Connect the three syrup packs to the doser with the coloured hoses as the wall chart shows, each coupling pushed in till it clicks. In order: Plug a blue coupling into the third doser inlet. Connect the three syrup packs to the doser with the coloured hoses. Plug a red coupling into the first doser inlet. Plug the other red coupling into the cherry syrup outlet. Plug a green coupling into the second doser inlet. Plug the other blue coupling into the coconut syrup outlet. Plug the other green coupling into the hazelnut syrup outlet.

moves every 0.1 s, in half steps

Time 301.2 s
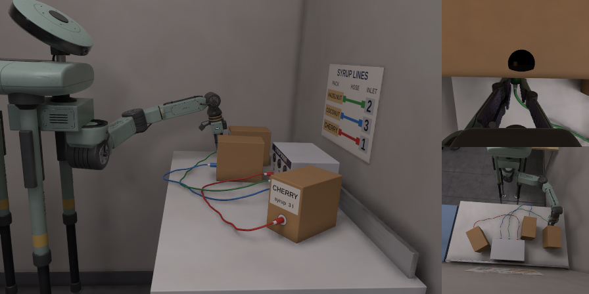C514 R505609662521597511507510401017e410572626

R522500502490500497500e529494494
R524500505470500495500
R524502505467500492500
hold
R517500499511500497500
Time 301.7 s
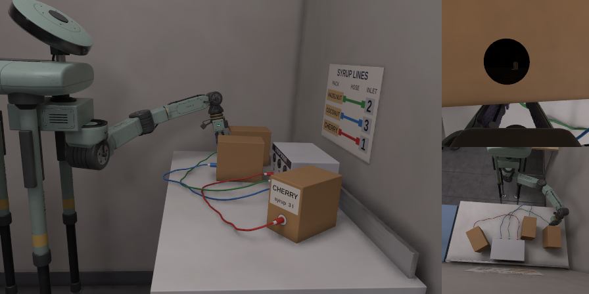C514 R507609663521597492507491401017e418572624

R518500497524500497500
hold
hold
hold
R507500498502500494500
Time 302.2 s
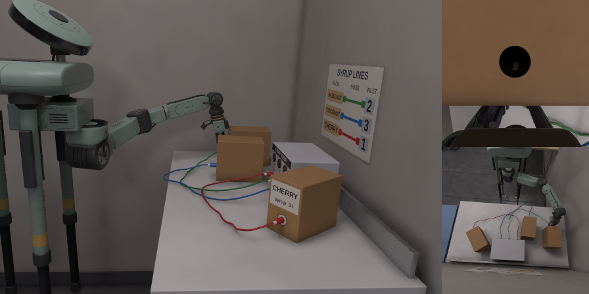C514 R507609662520598501507499400017e416571625

R501500498
R498500499
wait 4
R498498499
hold
hold
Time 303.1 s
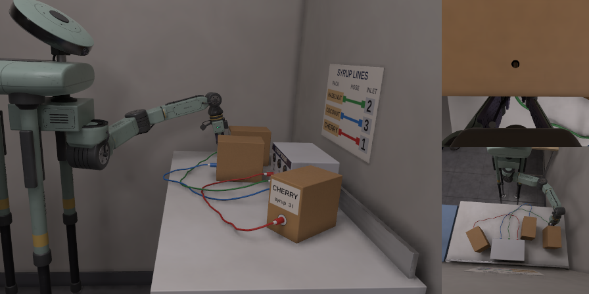C514 R507609662523597502507500400017e413572626

R498498499500500500519
hold
hold
hold
R500500500
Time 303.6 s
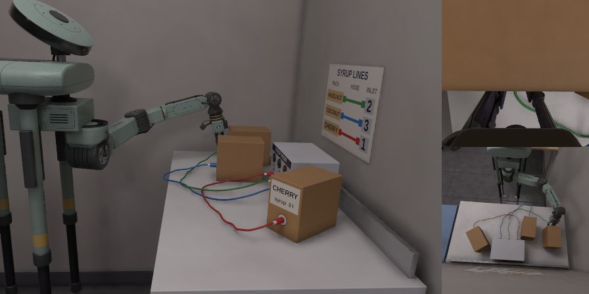C514 R507608662523597502507500400035e413572626

hold
R496488499
R488468499
R471446498e481468501
R457428498e468462501
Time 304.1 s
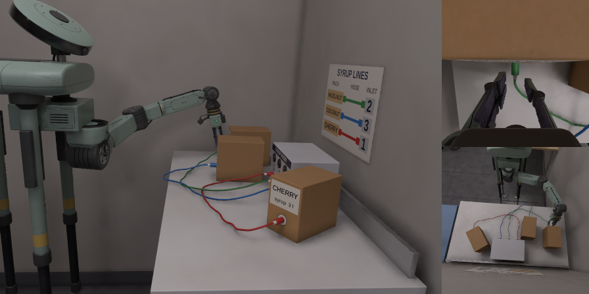C514 R502600662523597502507500400036e411568626

R445422496e460462501
R437424496e454462499
R432428497
R432434497
R440448497
